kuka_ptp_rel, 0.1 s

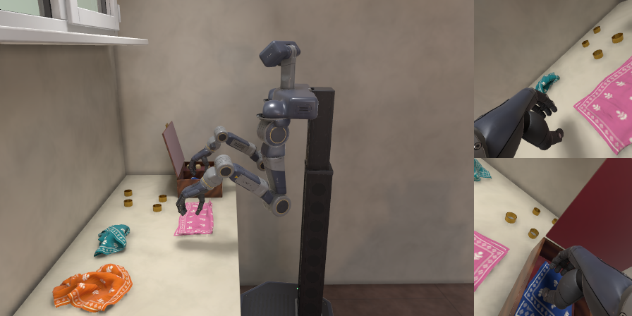R joints 51 24 -68 114 10 -87 23, 465 -161 916, 0 0 -100, 100 4 0, 40, tips 15 19 124, 21 74 125, 4 74 125, -13 75 122, -27 77 109. L joints 24 -2 9 127 21 -87 -26, 388 310 929, 10 0 -99, -99 -2 -10, 35, tips 15 -22 124, 21 -71 125, 4 -72 125, -12 -72 122, -28 -74 109. Torso joints 612. Base. Camera 42 1574 1542, 12 -95 -29, -99 -13 0

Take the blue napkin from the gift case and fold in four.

R: PTP_REL {A1 1.29, A2 -1.70, A3 -0.81, A4 -0.89, A5 -1.04, A6 1.75, A7 -1.15}
R: GRIP(40.1)
L: PTP_REL {A1 0.32, A2 1.36, A3 0.36, A4 -0.88, A5 0.46, A6 -1.05, A7 -1.02}
L: GRIP(34.1)
